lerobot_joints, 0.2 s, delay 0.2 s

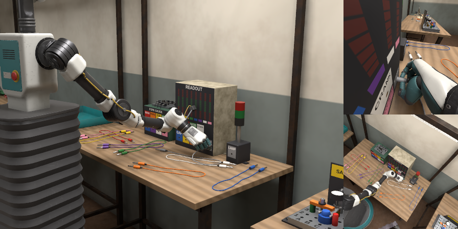R joints 35 13 38 -39 -59 130, 580 -494 882, 51 -17 -84, -32 -95 0, 0, tips 12 36 104, 18 58 107, 6 45 63, -10 43 56, -22 41 51. Torso joints 457. Base. Camera -968 -1415 1435, 79 58 -21, 59 -81 0
{"j1.pos": 35.4, "j2.pos": 13.1, "j3.pos": 37.7, "j4.pos": -38.9, "j5.pos": -58.9, "j6.pos": 130.3, "grip.pos": 0, "thumb_x.pos": 11.6, "thumb_y.pos": 36.4, "thumb_z.pos": 103.9, "index_x.pos": 18.5, "index_y.pos": 57.6, "index_z.pos": 107.1, "middle_x.pos": 6.2, "middle_y.pos": 44.8, "middle_z.pos": 62.8, "ring_x.pos": -10.1, "ring_y.pos": 43.4, "ring_z.pos": 55.5, "little_x.pos": -22.5, "little_y.pos": 41.5, "little_z.pos": 51.0, "t1.pos": 456.6, "forward.pos": 0.0, "left.pos": 0.0, "turn_left.pos": 0.0}

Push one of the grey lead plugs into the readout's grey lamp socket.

{"j1.pos": 38.3, "j2.pos": 13.2, "j3.pos": 32.9, "j4.pos": -40.0, "j5.pos": -56.3, "j6.pos": 131.2, "grip.pos": 0, "thumb_x.pos": 21.3, "thumb_y.pos": 61.6, "thumb_z.pos": 87.7, "index_x.pos": 24.5, "index_y.pos": 33.1, "index_z.pos": 89.0, "middle_x.pos": 6.2, "middle_y.pos": 44.8, "middle_z.pos": 62.9, "ring_x.pos": -10.5, "ring_y.pos": 43.4, "ring_z.pos": 55.3, "little_x.pos": -21.7, "little_y.pos": 41.9, "little_z.pos": 50.5, "t1.pos": 456.6, "forward.pos": 0.0, "left.pos": 0.0, "turn_left.pos": 0.0}
